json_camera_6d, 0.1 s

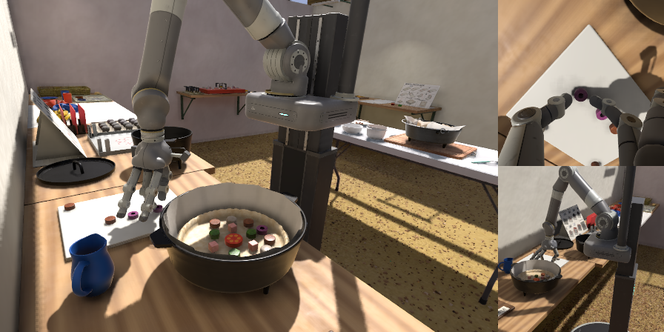R -268 93 814, -5 94 34, -19 33 -93, 30, tips 0 -28 176, 30 124 157, 0 26 178, -30 124 157. Base. Camera 439, 5 -93 -35
{"arm": {"position": [-0.268, 0.093, 0.814], "rotation": [0.981, 0.109, -0.163, -0.190, 0.325, -0.926], "gripper": 0.030, "thumb": [0.000, -0.028, 0.176], "index": [0.030, 0.124, 0.157], "middle": [0.000, 0.026, 0.178], "ring": [-0.030, 0.124, 0.157]}, "base": [0.000, 0.000, 0.000]}

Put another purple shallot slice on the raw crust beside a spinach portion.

{"arm": {"position": [-0.269, 0.109, 0.819], "rotation": [0.982, 0.103, -0.158, -0.184, 0.323, -0.928], "gripper": 0.032, "thumb": [0.000, -0.029, 0.176], "index": [0.030, 0.124, 0.157], "middle": [0.000, 0.027, 0.178], "ring": [-0.030, 0.124, 0.157]}, "base": [0.000, 0.000, 0.000]}
